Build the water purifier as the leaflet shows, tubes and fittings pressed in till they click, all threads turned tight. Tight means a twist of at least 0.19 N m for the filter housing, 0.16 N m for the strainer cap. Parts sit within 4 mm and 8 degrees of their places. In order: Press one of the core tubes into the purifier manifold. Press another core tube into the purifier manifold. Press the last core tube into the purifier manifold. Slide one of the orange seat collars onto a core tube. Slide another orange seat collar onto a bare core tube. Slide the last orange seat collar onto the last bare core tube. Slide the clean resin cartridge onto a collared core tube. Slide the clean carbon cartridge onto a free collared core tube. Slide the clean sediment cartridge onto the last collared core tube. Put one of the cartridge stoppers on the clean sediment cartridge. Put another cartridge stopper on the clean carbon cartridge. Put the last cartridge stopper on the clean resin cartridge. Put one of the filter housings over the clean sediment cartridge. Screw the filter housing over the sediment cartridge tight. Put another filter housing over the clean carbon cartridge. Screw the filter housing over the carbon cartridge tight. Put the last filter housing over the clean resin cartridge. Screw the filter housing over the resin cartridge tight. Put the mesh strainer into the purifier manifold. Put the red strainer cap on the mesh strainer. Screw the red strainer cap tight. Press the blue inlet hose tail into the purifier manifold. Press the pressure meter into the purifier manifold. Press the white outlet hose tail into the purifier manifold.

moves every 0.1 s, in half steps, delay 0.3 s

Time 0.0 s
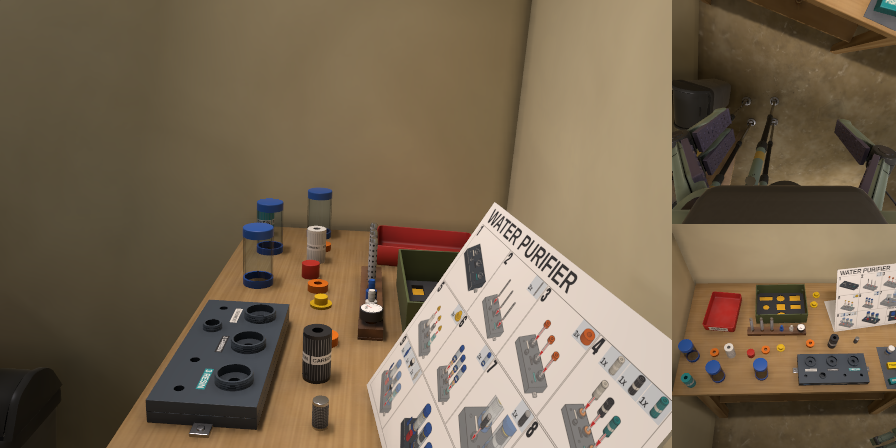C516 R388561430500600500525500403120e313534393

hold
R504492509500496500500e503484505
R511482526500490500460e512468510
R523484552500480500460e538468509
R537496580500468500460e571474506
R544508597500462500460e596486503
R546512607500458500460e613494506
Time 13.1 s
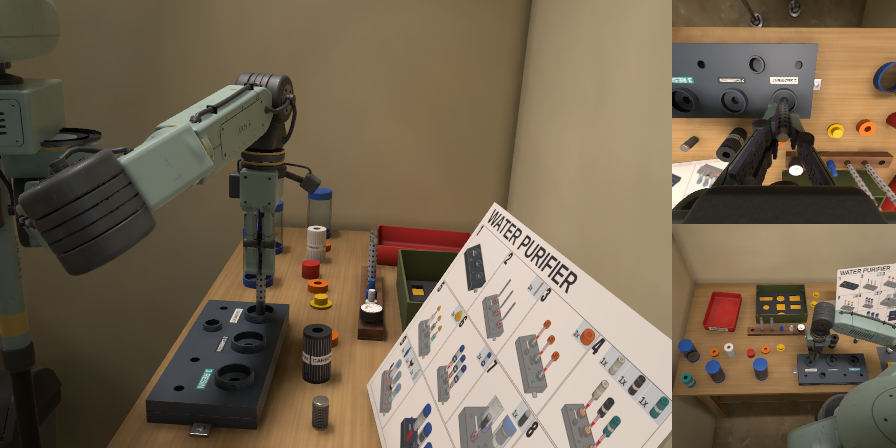C516 R476586474499600500506500600011e445544392

R500520500
R500518500
hold
hold
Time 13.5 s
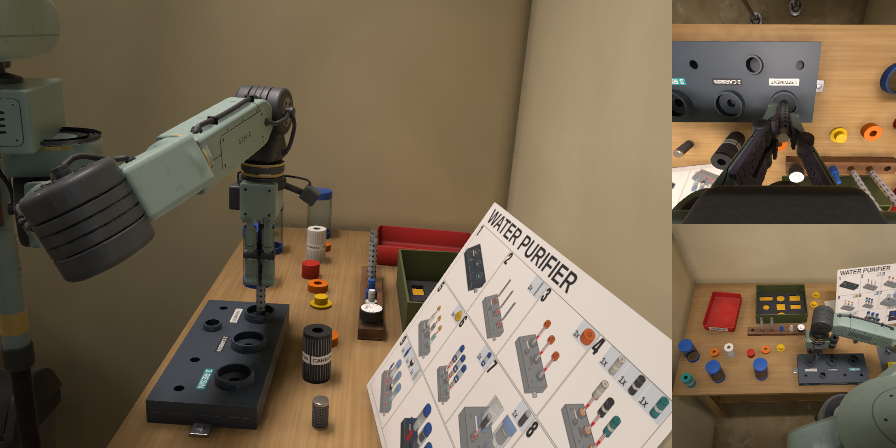C516 R476589474499600500506500600011e445545392

R502512500
R502506500
R502500500
R502496500
R502494500
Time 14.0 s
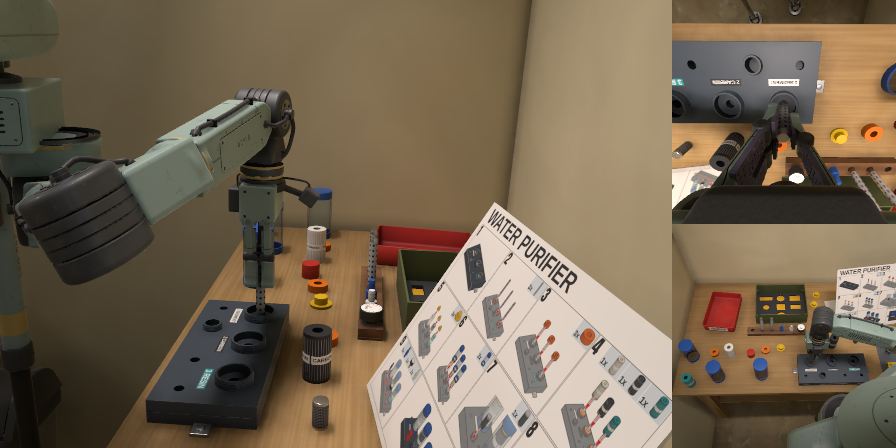C516 R476590474499600500506500600011e445546391

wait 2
R502494500500500500519
hold
R500496500
hold
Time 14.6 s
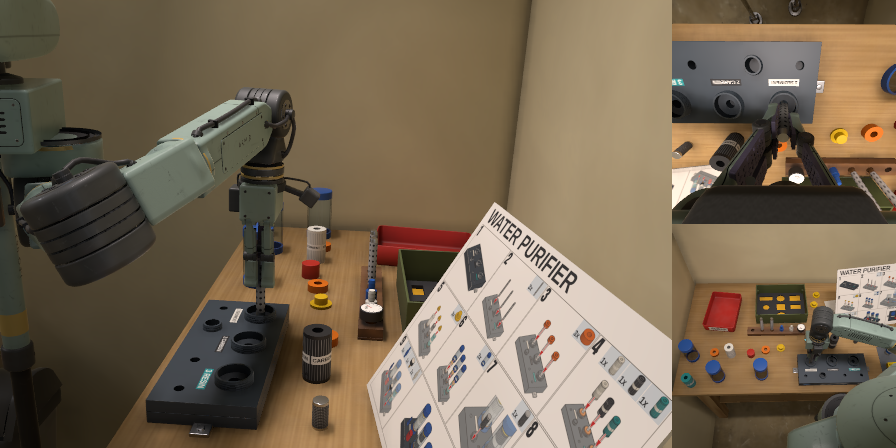C516 R476590474499600500506500600011e445546391

hold
hold
hold
hold
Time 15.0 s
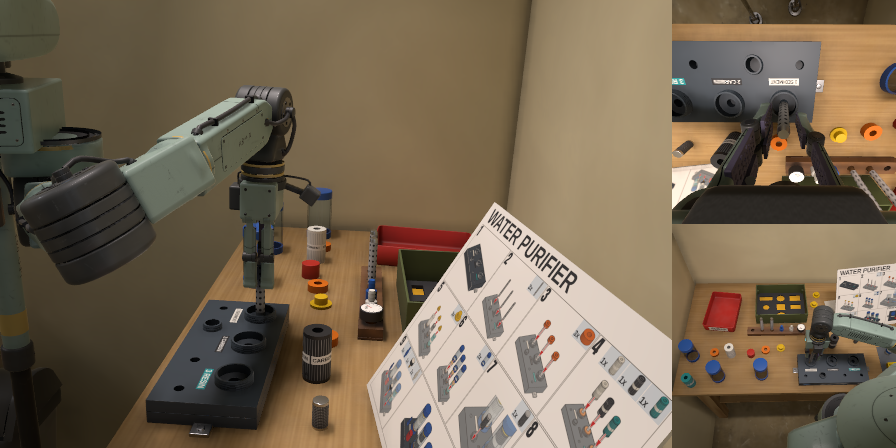C516 R476589474499600500506500600030e445545392

R500478500e496482503
R502452502500498500500e497470507
R513424512500492500500e514460520
R518414521500486500500
R516442517500488500500e533490524
R507476507e533524514
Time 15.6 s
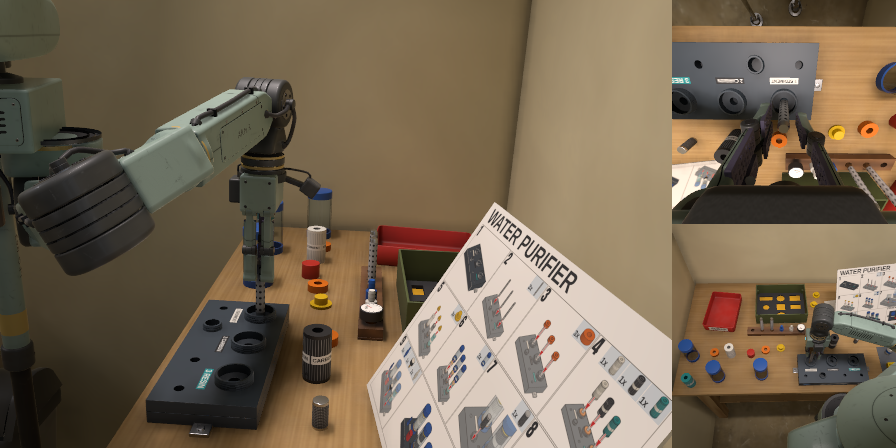C516 R476584474499600500506500600030e444542392

Re532544508
R510496510500492500500
R529486533500478500500e531476532
R546484554500464500500e527438543
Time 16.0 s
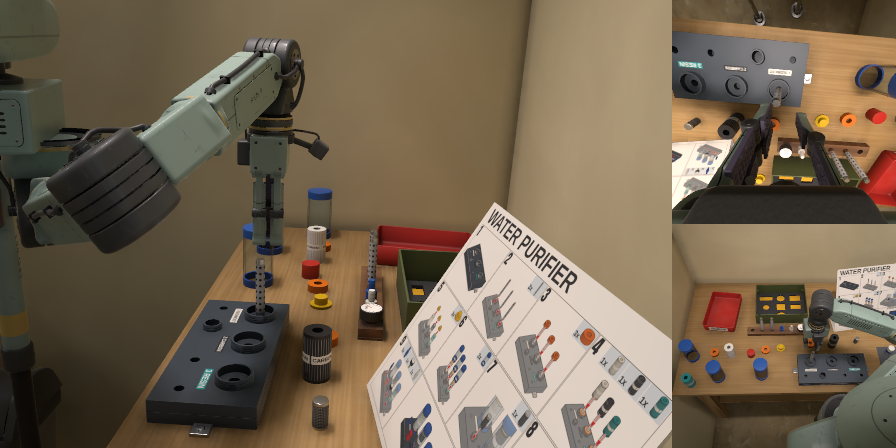C516 R478572477499600500499500600030e452543397

R553490561500460500500e528434549
R553500559502460498500e541470551
R555506558502460498500e552496553
R555508558502458498500e556508556
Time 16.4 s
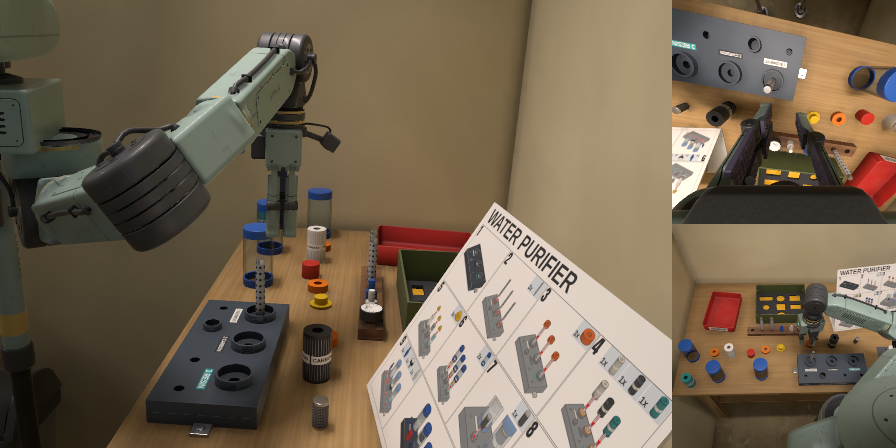C516 R484570483498600500485500599030e457538402

R555506560502458500500e555510558
R555506560502458500500
R555506560500458498500
R553508561500458498500
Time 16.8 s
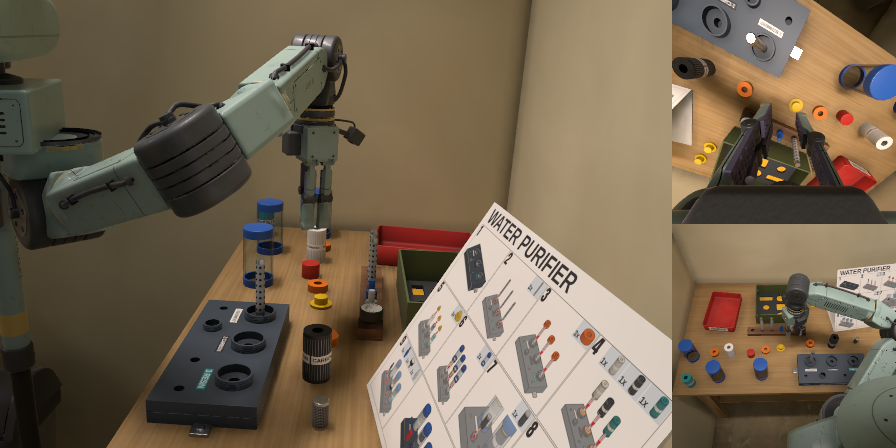C516 R495571495499600500458500591030e467534413

R553506561502460498500e539512561
R555508558502460498500e533508561
R552508557502460498500e528506560
R550510553500462498500
